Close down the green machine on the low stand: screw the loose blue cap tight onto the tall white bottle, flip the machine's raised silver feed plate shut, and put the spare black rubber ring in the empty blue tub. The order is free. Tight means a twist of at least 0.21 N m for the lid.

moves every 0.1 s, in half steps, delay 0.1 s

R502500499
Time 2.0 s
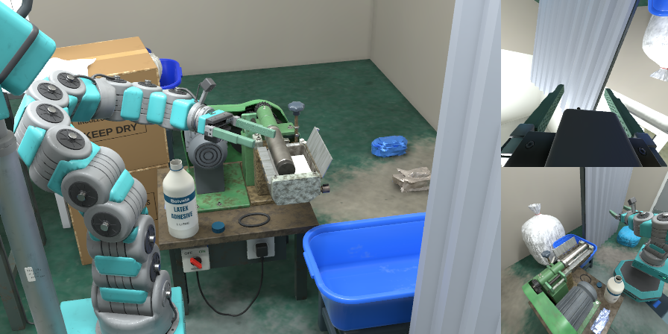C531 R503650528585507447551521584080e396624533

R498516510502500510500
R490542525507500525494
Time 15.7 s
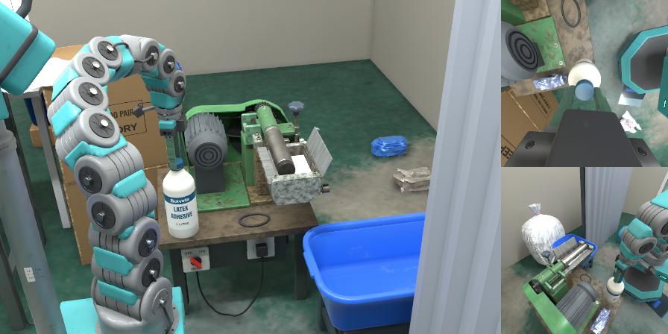C531 R442703595501600500480500402036e415610546

R502522499500542500500
R502522499501536502500
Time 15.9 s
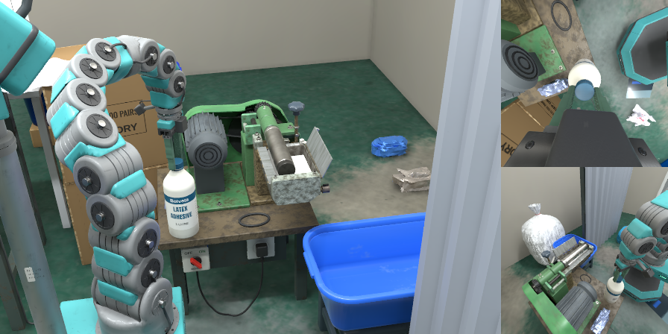C531 R442703595501600500465500406036e414611547

R500520500501532502500
R500520500500532500500
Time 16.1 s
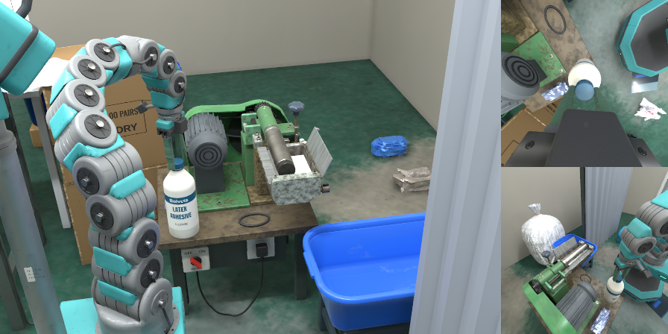C531 R443703595500600500454500411036e413612547

R499520503500530500500
R501520502501528502500
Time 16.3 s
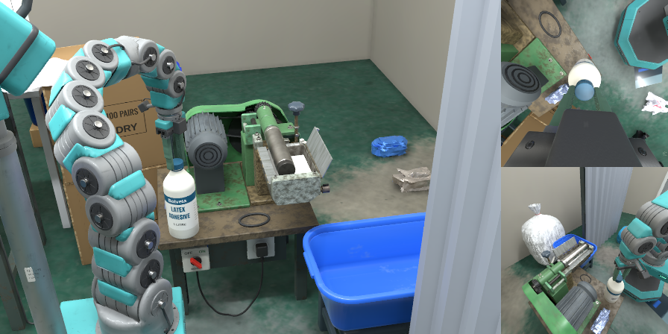C531 R442703595501600500444500417036e413612547

R501520502501526502500
R501522502500516500500
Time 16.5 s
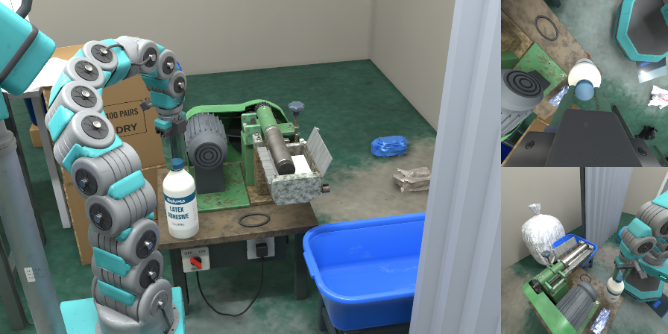C531 R442703595500600500436500423036e412613547

hold
hold
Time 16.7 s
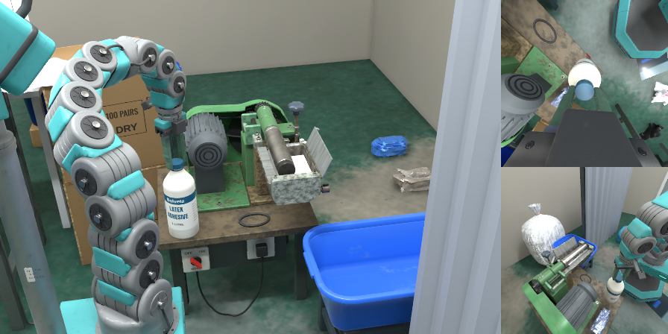C531 R442703595501600500434500425036e412613547

R501502502500500500500
hold
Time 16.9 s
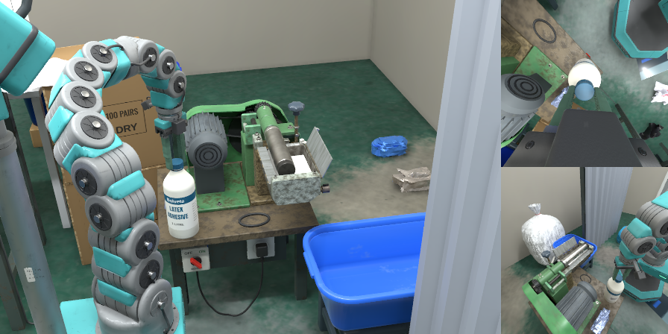C531 R442703595500600500434500425036e412613547

hold
hold
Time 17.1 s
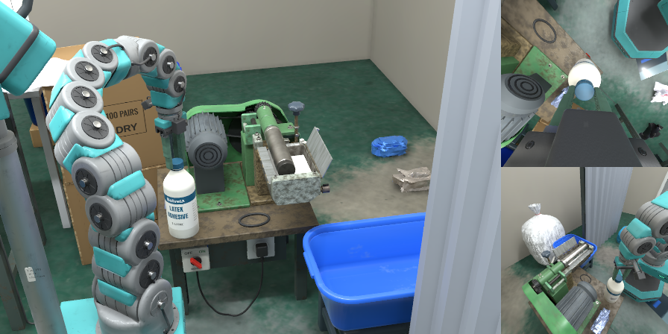C531 R442703595500600499434500425036e412613547

R502500499
hold
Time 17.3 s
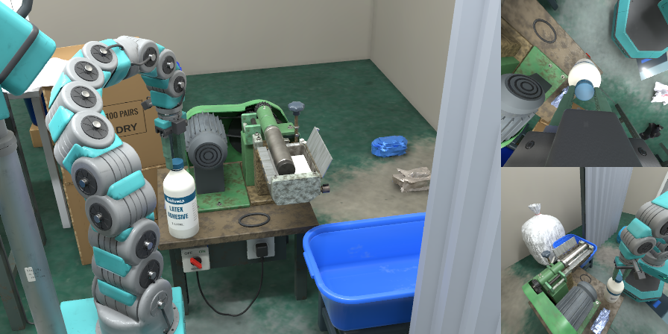C531 R442703595500600499434500425036e412613547

hold
hold
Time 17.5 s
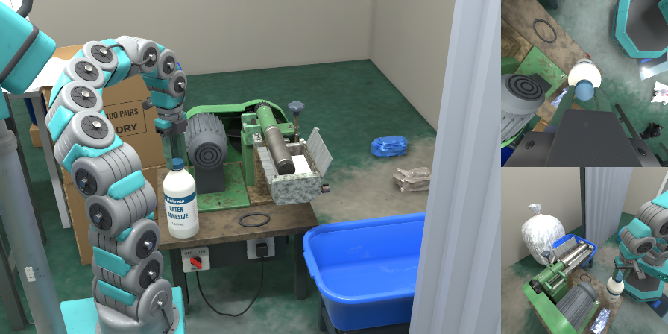C531 R443703595500600499434500425036e412613547

hold
R502498499
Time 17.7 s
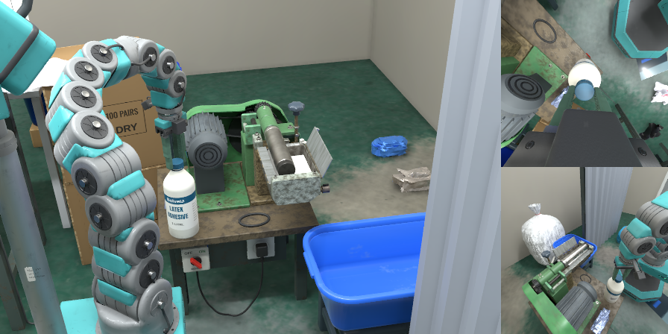C531 R443703595500600499434500425036e412613547

hold
hold
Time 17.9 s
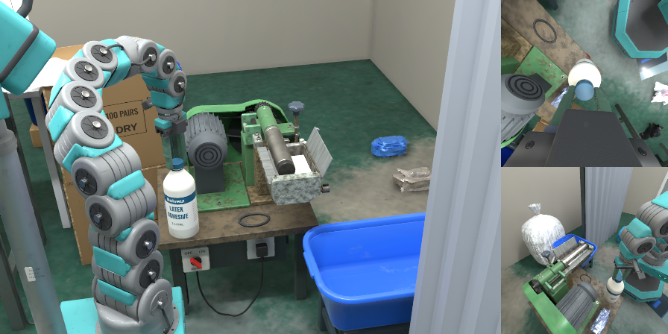C531 R443703595500600499434500425036e412613547

hold
R502498499500500500518
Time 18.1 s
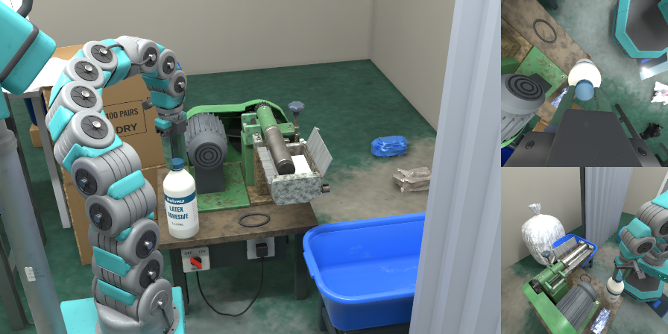C531 R443703595500600500434500425036e412613547

hold
hold
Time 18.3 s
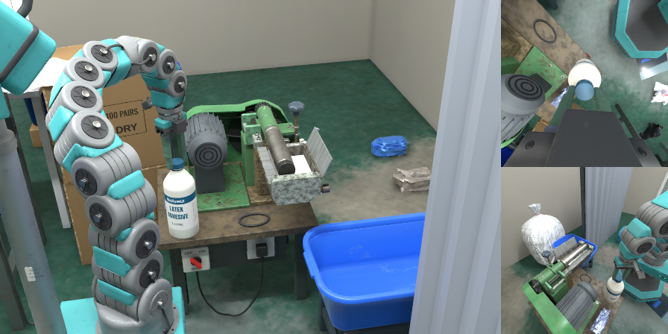C531 R443703595500600499434500425036e412613547

hold
hold
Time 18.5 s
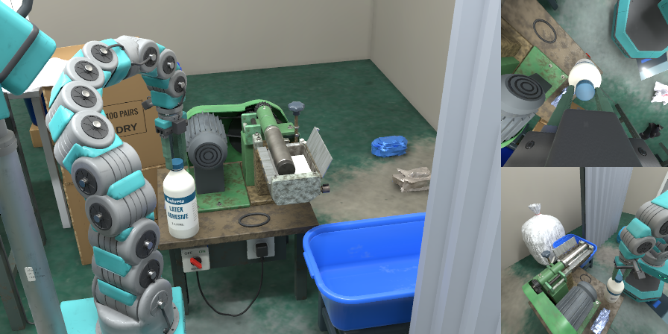C531 R443703595500600499434500425044e412613547

hold
hold
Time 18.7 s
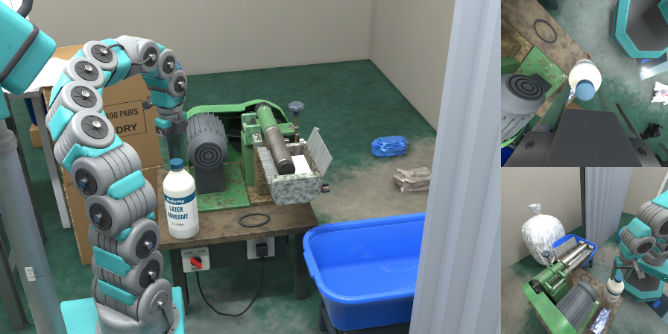C531 R443703595500600499434500425054e412613547

hold
R500468500501502502500
